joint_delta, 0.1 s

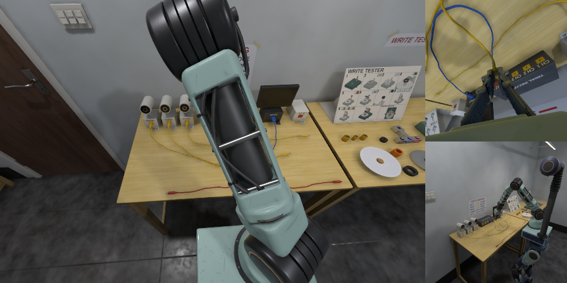R joints -38 38 -39 118 43 12 -6, 558 -6 136, 38 -18 -91, 42 91 -1, 11. Torso joints 409. Base. Camera -5 130 739, 62 -4 -79, -7 -100 0

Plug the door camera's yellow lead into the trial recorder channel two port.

R635530664433487456382489 B500500500
